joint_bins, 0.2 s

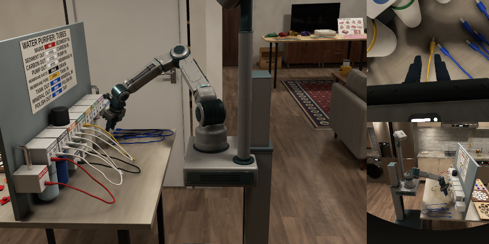R joints 69 56 73 115 -93 55 81, 581 -187 116, 39 -23 -89, -52 -86 0, 24. Torso joints 556. Base. Camera 22 1564 768, 10 -94 -33, -100 -9 -4

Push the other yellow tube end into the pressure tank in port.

121 137 114 126 108 127 150 55 127 128 128 128
